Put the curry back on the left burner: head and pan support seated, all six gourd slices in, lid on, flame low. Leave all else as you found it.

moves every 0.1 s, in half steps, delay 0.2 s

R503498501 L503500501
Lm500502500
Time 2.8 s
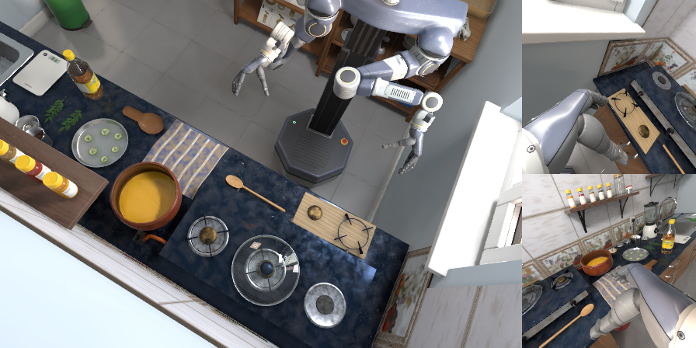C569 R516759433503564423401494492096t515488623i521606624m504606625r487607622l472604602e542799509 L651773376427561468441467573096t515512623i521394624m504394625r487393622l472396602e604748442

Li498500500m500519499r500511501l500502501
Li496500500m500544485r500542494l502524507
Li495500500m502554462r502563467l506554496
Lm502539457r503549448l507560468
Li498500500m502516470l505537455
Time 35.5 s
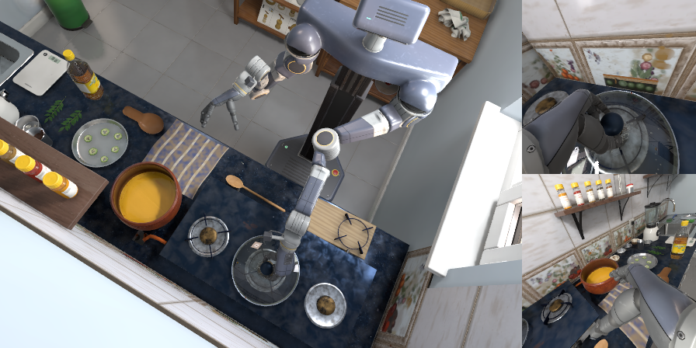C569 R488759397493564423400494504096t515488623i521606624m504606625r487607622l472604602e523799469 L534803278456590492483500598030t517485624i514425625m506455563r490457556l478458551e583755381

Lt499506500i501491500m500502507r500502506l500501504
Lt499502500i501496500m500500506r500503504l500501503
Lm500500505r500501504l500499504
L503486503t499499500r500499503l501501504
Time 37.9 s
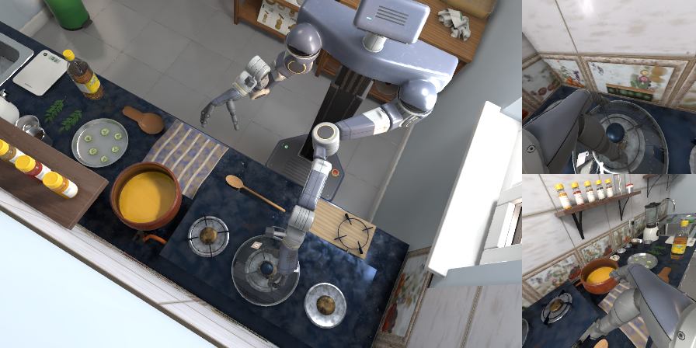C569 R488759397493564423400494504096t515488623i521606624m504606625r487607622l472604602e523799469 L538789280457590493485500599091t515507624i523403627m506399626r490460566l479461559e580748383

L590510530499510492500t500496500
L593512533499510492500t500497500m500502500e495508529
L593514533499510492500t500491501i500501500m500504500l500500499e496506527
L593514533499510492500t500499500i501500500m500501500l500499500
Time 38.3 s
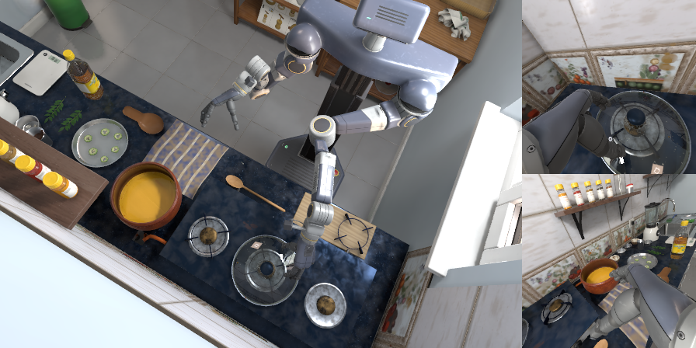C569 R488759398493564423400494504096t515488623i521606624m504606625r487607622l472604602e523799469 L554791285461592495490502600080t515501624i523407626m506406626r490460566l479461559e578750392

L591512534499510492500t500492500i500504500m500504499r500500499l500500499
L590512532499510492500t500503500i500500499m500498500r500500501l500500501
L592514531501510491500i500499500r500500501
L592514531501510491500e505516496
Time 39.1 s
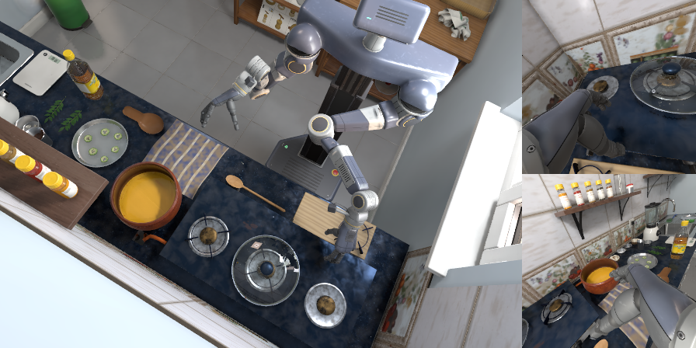C569 R488759397493564423400494504096t515488623i521606624m504606625r487607622l472604602e523799469 L594797300472596499506503600079t515500625i524407625m506406626r490460566l479461560e580759395

L590514532501510491500
L589520534501510491500
L586530533499510492500
L576546534499512492500
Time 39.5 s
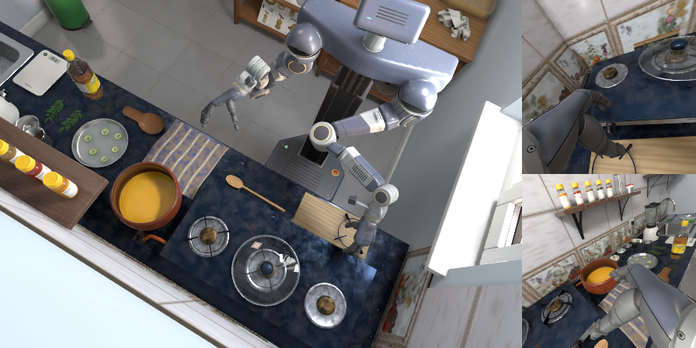C569 R488759397493564423400494504096t515488623i521606624m504606625r487607622l472604602e523799469 L616802308479598500514503599079t515500625i524407625m506406626r490460566l479461560e584765390

L563562532499512492500e526542496
L543572530499510492500e523540512
L529576524499510492500e520538523
L517566520500508494500
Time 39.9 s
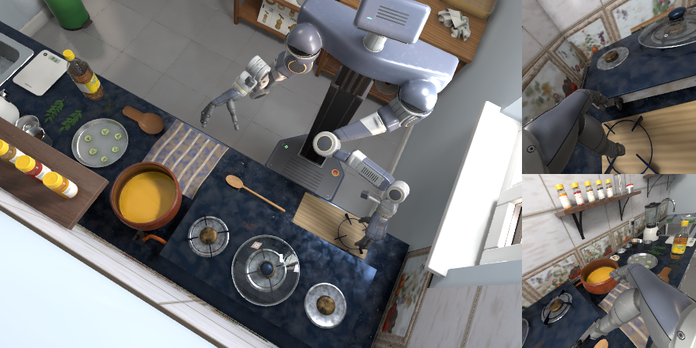C569 R488759397493564423400494504096t515488623i521606624m504606625r487607622l472604602e523799469 L628816315485599501523502597079t515500625i524407625m506406626r490460566l479461560e589774390

L509548514501504496500
L504526507
hold
L503500501
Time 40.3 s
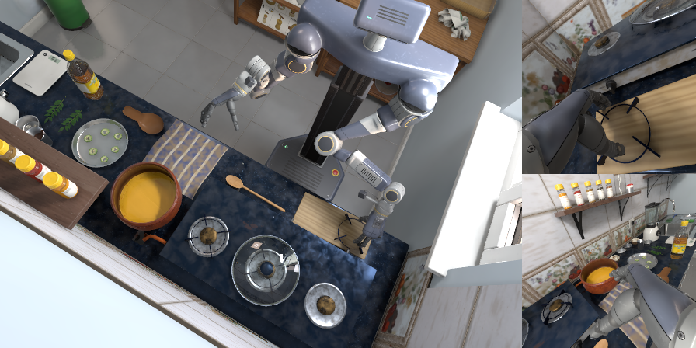C569 R488759397493564423400494504096t515488623i521606624m504606625r487607622l472604602e524799469 L629825317488599502526501597079t515500625i524407625m506406626r490460566l479461560e592779394

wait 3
L500500500
hold
hold
L503500501
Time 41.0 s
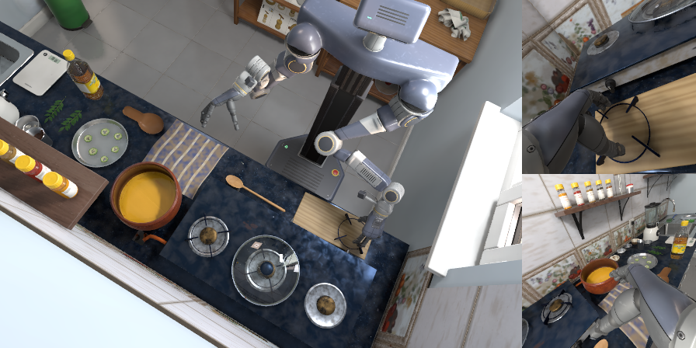C569 R488759397493564423400494504096t515488623i521606624m504606625r487607622l472604602e524799469 L629825317488599502526501597079t515500625i524407625m506406626r490460566l479461560e592779394

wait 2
L500528500
L497554497
L497558497e507512508
L500548500e506508504
L503528501
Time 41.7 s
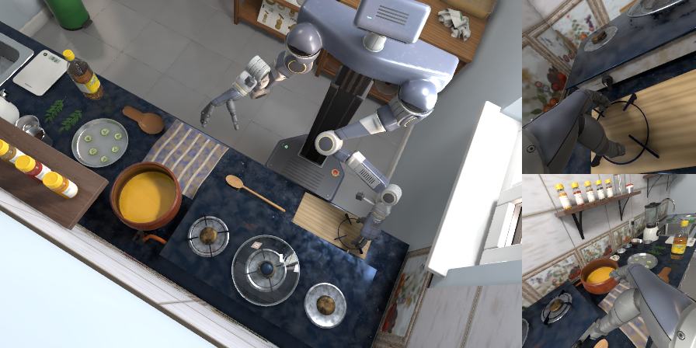C569 R488759397493564423400494504096t515488623i521606624m504606625r487607622l472604602e523799469 L628834316488599502526501597079t515500625i524407625m506406626r490460566l479461560e593782395

hold
hold
Lt500497500i500503500m500503500r500500499l500500499
Lt501507500i497499501m500492500r500500498
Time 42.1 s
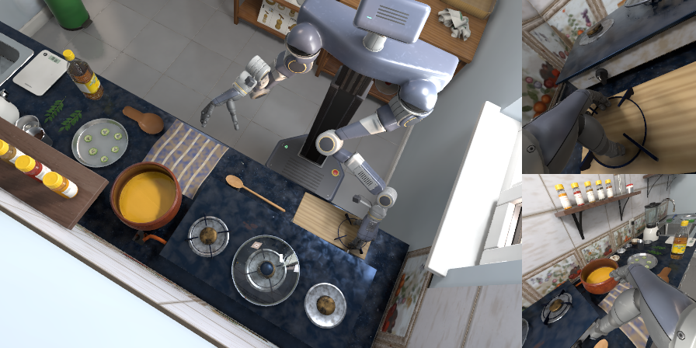C569 R488759398493564423400494504096t515488623i521606624m504606625r487607622l472604602e523799469 L628837316488599501526502597078t515500625i524407625m506407625r490460566l478461560e594782396

Lt503517497i498486498m501481498
Lt505517496i499482496
Lt502518492i501482494m501481496
Lt501523489i501482492m500481496
Lt499527488i501482492m499481495
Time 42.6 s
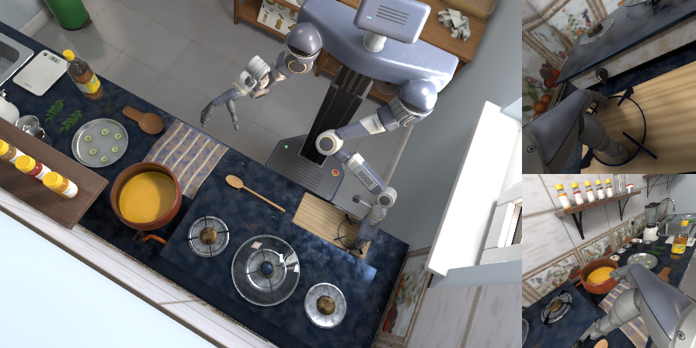C569 R488759398493564423400494504096t515488623i521606624m504606625r487607622l472604602e523799469 L629837316488599502526502597092t518505625i522396624m507399625r490460565l478461559e594782396

Lt501529488i501482492m498481495
Lt501530488m497481495
Lt501531486i501482492m496481495
hold
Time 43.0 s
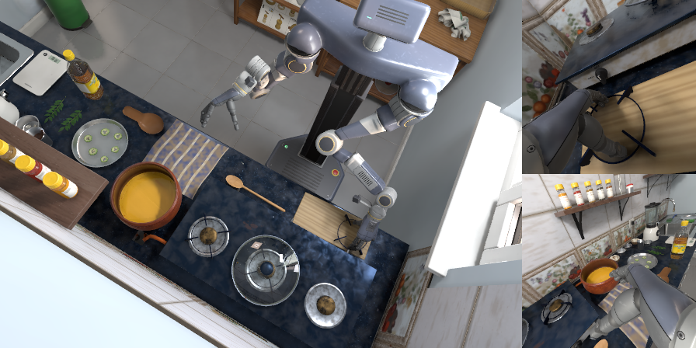C569 R488759397493564423400494504096t515488623i521606624m504606625r487607622l472604602e523799469 L628837316488599502526501597092t517503626i522394623m507398624r490460565l478461559e594782396

hold
hold
L503498501
L503484501
L503464501
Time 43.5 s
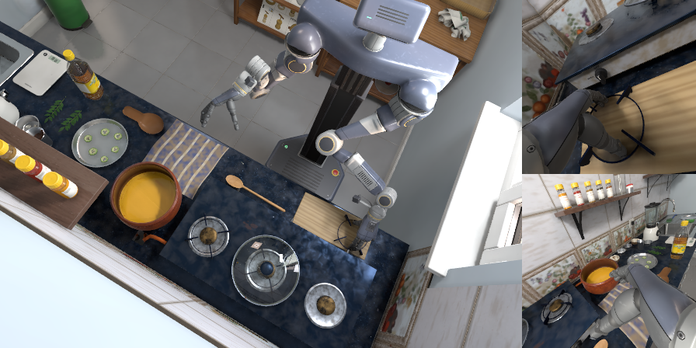C569 R488759398493564423400494504096t515488623i521606624m504606625r487607622l472604602e523799469 L628837316488599502526501597093t516503626i521394623m506397624r490460565l478461559e594782396

L502438499
L503416501498502501500e487480481
L503406501e487476473
L502404499498502501500e488474470
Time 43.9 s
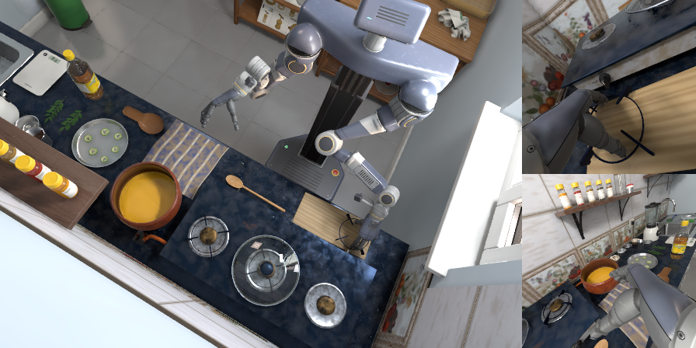C569 R488759397493564423400494504096t515488623i521606624m504606625r487607622l472604602e523799469 L628828316488599502526501597093t516503626i521394623m505396624r490460565l478461559e592779394

L497406490501502502500e490472463
L488416477501502502500e491468459
L474444452500502500500e492470463
L461472431e493474466
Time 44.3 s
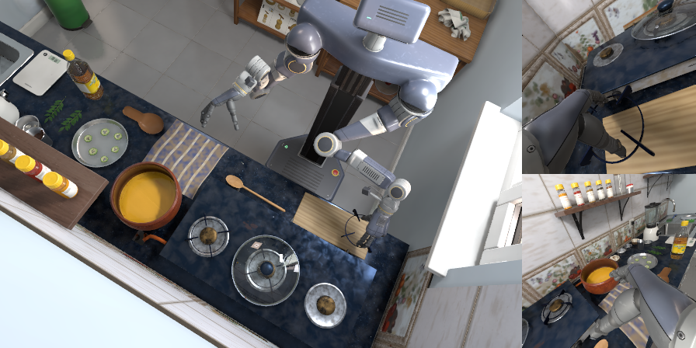C569 R488759397493564423400494504096t515488623i521606624m504606625r487607622l472604602e524799469 L627805314487599501528502596093t515503626i521394623m505396624r490460565l478461559e590773387

L453490421e498476469
L453498419e499478471
L455500420e504480467
L455498420e507482464
